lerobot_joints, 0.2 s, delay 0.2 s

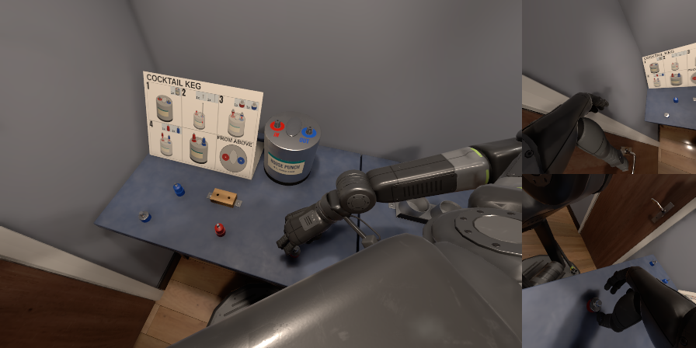R joints 54 79 -100 136 71 -32 -35, 187 -196 76, 1 0 -100, 7 100 0, 44, tips 15 18 125, 24 76 125, 6 77 125, -10 40 66, -22 39 59. L joints 9 127 29 99 122 -82 25, 342 354 612, 0 0 -100, -100 0 0, 96, tips 15 12 123, 21 -106 124, 4 -106 125, -13 -107 122, -28 -104 102. Torso joints 378. Base. Head -23 54. Camera 56 -29 660, 53 -23 -81, -40 -92 0
{"right_j1.pos": 53.9, "right_j2.pos": 79.3, "right_j3.pos": -100.1, "right_j4.pos": 136.0, "right_j5.pos": 71.3, "right_j6.pos": -32.0, "right_j7.pos": -34.8, "right_grip.pos": 45, "right_thumb_x.pos": 15.0, "right_thumb_y.pos": 17.7, "right_thumb_z.pos": 124.9, "right_index_x.pos": 24.0, "right_index_y.pos": 75.9, "right_index_z.pos": 125.0, "right_middle_x.pos": 5.9, "right_middle_y.pos": 76.8, "right_middle_z.pos": 125.4, "right_ring_x.pos": -10.1, "right_ring_y.pos": 39.8, "right_ring_z.pos": 66.3, "right_little_x.pos": -21.7, "right_little_y.pos": 39.2, "right_little_z.pos": 59.4, "left_j1.pos": 9.3, "left_j2.pos": 127.2, "left_j3.pos": 29.1, "left_j4.pos": 98.8, "left_j5.pos": 121.6, "left_j6.pos": -81.8, "left_j7.pos": 24.6, "left_grip.pos": 100, "left_thumb_x.pos": 15.0, "left_thumb_y.pos": 12.0, "left_thumb_z.pos": 123.1, "left_index_x.pos": 21.1, "left_index_y.pos": -105.7, "left_index_z.pos": 124.2, "left_middle_x.pos": 4.0, "left_middle_y.pos": -106.2, "left_middle_z.pos": 125.3, "left_ring_x.pos": -12.6, "left_ring_y.pos": -106.9, "left_ring_z.pos": 121.5, "left_little_x.pos": -28.2, "left_little_y.pos": -104.4, "left_little_z.pos": 102.2, "t1.pos": 378.1, "forward.pos": 0.0, "left.pos": 0.0, "turn_left.pos": 0.0, "pan.pos": -23.4, "tilt.pos": 54.4}

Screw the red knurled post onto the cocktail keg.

{"right_j1.pos": 54.7, "right_j2.pos": 78.2, "right_j3.pos": -101.9, "right_j4.pos": 134.5, "right_j5.pos": 72.3, "right_j6.pos": -31.2, "right_j7.pos": -36.1, "right_grip.pos": 42, "right_thumb_x.pos": 15.0, "right_thumb_y.pos": 21.2, "right_thumb_z.pos": 123.9, "right_index_x.pos": 24.0, "right_index_y.pos": 76.0, "right_index_z.pos": 125.0, "right_middle_x.pos": 5.9, "right_middle_y.pos": 75.8, "right_middle_z.pos": 124.4, "right_ring_x.pos": -10.2, "right_ring_y.pos": 40.2, "right_ring_z.pos": 65.9, "right_little_x.pos": -21.4, "right_little_y.pos": 39.3, "right_little_z.pos": 59.5, "left_j1.pos": 9.3, "left_j2.pos": 127.2, "left_j3.pos": 29.1, "left_j4.pos": 98.8, "left_j5.pos": 121.6, "left_j6.pos": -81.7, "left_j7.pos": 24.6, "left_grip.pos": 100, "left_thumb_x.pos": 15.0, "left_thumb_y.pos": 12.0, "left_thumb_z.pos": 123.1, "left_index_x.pos": 21.1, "left_index_y.pos": -105.7, "left_index_z.pos": 124.2, "left_middle_x.pos": 4.0, "left_middle_y.pos": -106.2, "left_middle_z.pos": 125.3, "left_ring_x.pos": -12.6, "left_ring_y.pos": -106.9, "left_ring_z.pos": 121.5, "left_little_x.pos": -28.2, "left_little_y.pos": -104.4, "left_little_z.pos": 102.2, "t1.pos": 378.3, "forward.pos": -0.2, "left.pos": 0.0, "turn_left.pos": 0.0, "pan.pos": -23.4, "tilt.pos": 54.4}
